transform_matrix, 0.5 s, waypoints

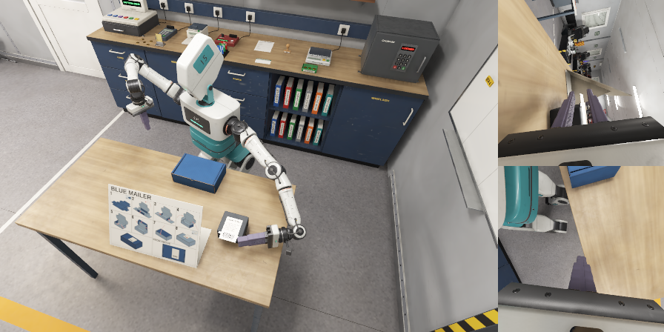R 340 -199 982, 0 0 -100, 100 -1 0, 0. L 475 615 880, 75 -66 -7, 5 -5 100, 30. Base. Camera 865 950 1952, -52 -41 -75, -64 76 3
right matrix: 0.007 1.000 0.001 0.340 1.000 -0.007 -0.004 -0.199 -0.004 0.001 -1.000 0.982; gripper: 0.000
left matrix: 0.657 0.048 0.753 0.475 0.754 -0.047 -0.655 0.615 0.004 0.998 -0.067 0.880; gripper: 0.030
base: 0.000 0.000 0.000

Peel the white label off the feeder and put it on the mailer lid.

right gripper: 0.001
left matrix: 0.656 0.050 0.753 0.493 0.755 -0.048 -0.654 0.594 0.003 0.998 -0.070 0.877
